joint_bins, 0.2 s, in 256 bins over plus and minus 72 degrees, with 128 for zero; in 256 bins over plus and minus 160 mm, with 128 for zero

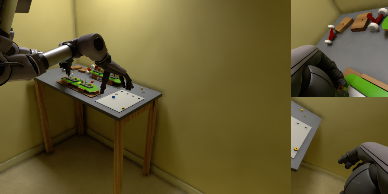R joints -36 30 139 9 -65 24, 306 -329 1006, 0 0 -100, 100 0 0, 96, tips 15 -12 123, 26 105 124, 5 106 125, -16 106 122, -40 102 103. L joints -10 -3 93 -40 -76 84, 355 353 857, 0 0 -100, -23 -97 0, 5, tips 15 -37 124, 21 -57 125, 5 -57 125, -12 -43 56, -28 -40 51. Torso joints 764. Base. Camera -116 -1002 1348, 61 67 -43, 77 -64 8

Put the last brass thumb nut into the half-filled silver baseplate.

128 128 128 128 128 128 255 128 128 128 128 128 128 128 128 128 128 128 128 128 128 128 128 128 127 128 129 129 0 128 128 128 128 128 128 128 128 128 128 128 128 128 128 128 128 128 128 128
